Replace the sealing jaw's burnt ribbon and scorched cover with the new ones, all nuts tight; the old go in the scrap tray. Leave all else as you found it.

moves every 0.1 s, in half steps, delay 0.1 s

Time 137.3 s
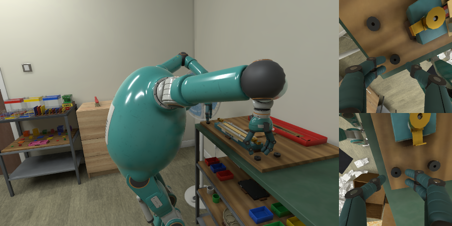C516 R586596426500600501599499510040t500471646i512528647m488528647e552517361 L557597542500600500472500404040t500529646i512472646m488472647e523505599

hold
hold
R500510502t500502500i500498500m500498500 L500508500t500498500i500501500m500502500
R500518502t500505500i500495500m500495500 L500518500t500494500i500505500m500505500
R500522502500498500500t500505500 L502522500500498500500
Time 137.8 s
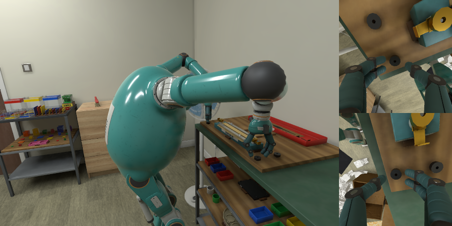C516 R586599426500600502599499510037t500473646i512526647m488526647e554518361 L557600542500600500477500403037t500527646i512473646m488474646e524507599

R500520500500494500500t500505500i500495500m500495500 L502520500500494500500t500494500i500505500m500505500
R500514500500492500500t500505500i500495500m500495500 L500516500500492500500t500494500i500505500m500505500
R500508500500492500500t500505500i500495500m500495500 L500508500500492500500t500495500i500505500m500505500
R500504500500492500500t500505500i500495500m500495500 L500504500500492500500t500495500i500505500m500505500
R500502500500492500500t500505500i500495500m500495500 L500502498500492500500t500495500i500505500m500505500
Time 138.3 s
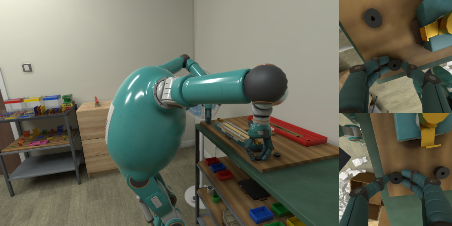C516 R586602427500600502599499517022t500480646i512519647m488519647e555519362 L558603542500600500483500401022t500519646i512480646m488480647e525509599

R500500500500492500500t500505500i500495500m500495500 L500500500500492500500t500499500i500505500m500501500
R500500500500492500500t500500499i500495500m500499500 L500500500500492500500t500497499i500502500m500502500
R500502500500492500500t500506497i500496498m500495498 L500500500500492500500t500491497i500506498m500507498
R500500500500492500500t500512495i500492497m500491497 L500500500500492500500t500485494i500509496m500511496
R500496500500494500500t500518493i500489495m500488495 L500496500500492500500t500488495i500508497m500509497
